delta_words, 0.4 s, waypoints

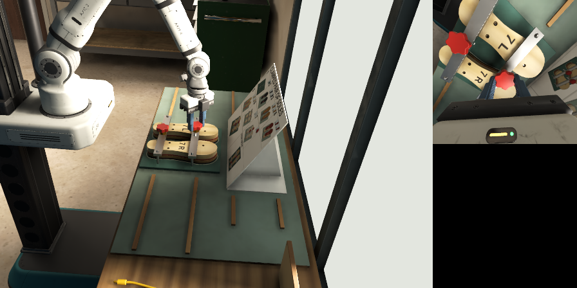R -29 697 1105, 0 100 0, 74 0 67, 40. Base. Camera 811, 3 57 82, 100 -6 0

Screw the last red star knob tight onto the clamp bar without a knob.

R left 1 down 4 near 1 tipaway 0 close 9
